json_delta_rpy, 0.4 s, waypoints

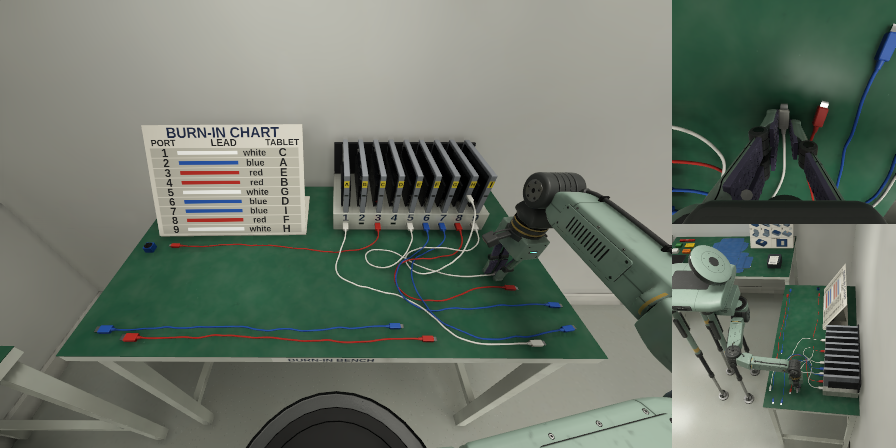R 636 -398 818, 0 0 -100, -99 -13 0, 13. Base. Head 0 43. Camera 238 0 1355, 73 0 -69, 0 -100 0

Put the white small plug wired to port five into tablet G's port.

{"arm": {"position": {"x": 0.3, "y": 0.0, "z": -0.3}, "rotation": {"roll": 0.1, "pitch": -0.1, "yaw": 0.0}, "grip": 0.00}, "base": {"forward": 0.3, "left": -0.1, "turn_left": 0.0}}
